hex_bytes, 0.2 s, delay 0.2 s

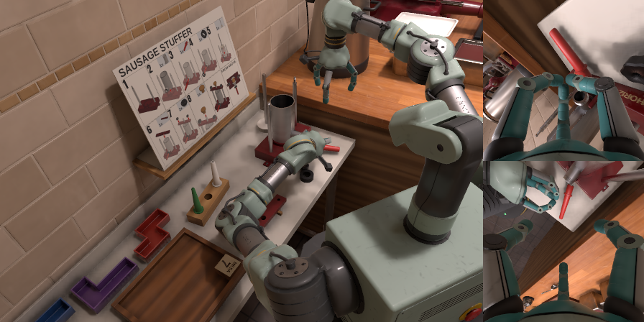R 220 657 1016, 0 100 0, 43 0 90, 104, tips 0 -60 147, 52 30 147, -52 30 147. L 178 840 981, 34 54 77, -34 84 -43, 5, tips 0 13 143, 8 -4 141, -9 -5 142. Base. Camera 921, -7 68 73, 100 10 0

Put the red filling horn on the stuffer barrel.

7F97FE7FC8008008004318008008008008008008008008008038007FA800800800F188007E57F67DE8157EC82581A7EB800800800
